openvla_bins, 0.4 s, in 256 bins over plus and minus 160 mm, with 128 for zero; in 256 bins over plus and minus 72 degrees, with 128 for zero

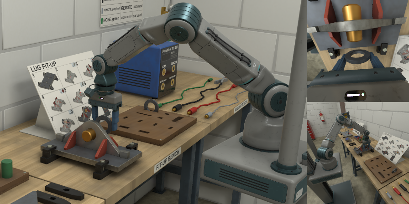R -170 80 1806, -3 94 34, -88 -19 43, 69. Base. Camera 1524, 6 -96 -29

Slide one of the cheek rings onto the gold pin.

119 139 111 129 128 128 137 128 128 128
